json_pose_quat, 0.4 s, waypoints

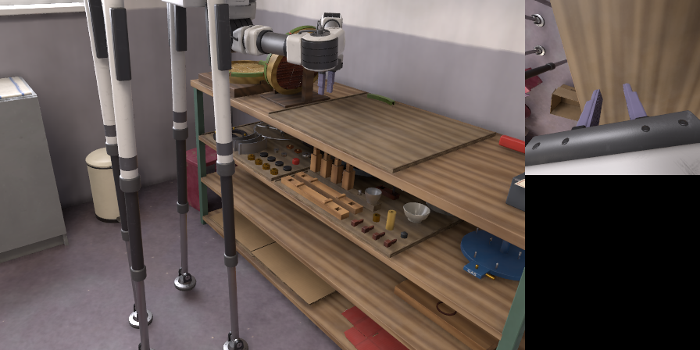R 551 -84 949, -1 0 -100, 97 25 -1, 36. Base. Camera -396 -1309 1365, 44 78 -44, 87 -49 2
{"arm": {"position": [0.551, -0.084, 0.949], "rotation": [0.003, -0.614, -0.789, 0.001], "gripper": 0.036}, "base": [0.000, 0.000, 0.000]}

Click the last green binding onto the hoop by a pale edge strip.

{"arm": {"position": [0.551, -0.084, 0.950], "rotation": [0.002, -0.617, -0.787, 0.001], "gripper": 0.035}, "base": [0.044, -0.063, -0.047]}
